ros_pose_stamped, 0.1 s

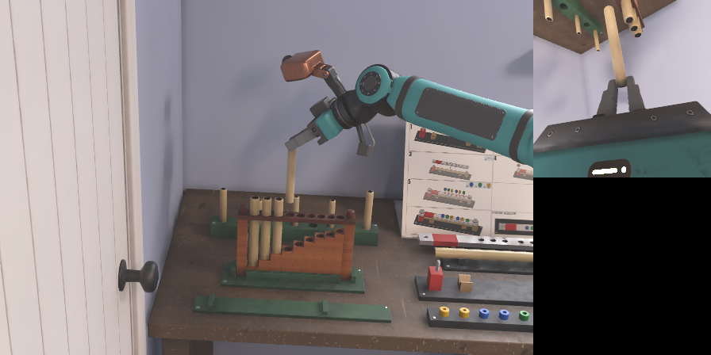R 740 -347 312, 77 -9 -63, 11 99 0, 17. Camera 376 1211 1008, 23 -87 -44, -96 -28 3
pose: {position: {x: 0.7402, y: -0.3470, z: 0.3122}, orientation: {x: 0.050, y: 0.903, z: -0.024, w: 0.427}}
gripper: {position: 0.0168}

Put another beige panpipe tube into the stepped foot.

pose: {position: {x: 0.7333, y: -0.3229, z: 0.3079}, orientation: {x: 0.050, y: 0.903, z: -0.023, w: 0.427}}
gripper: {position: 0.0003}
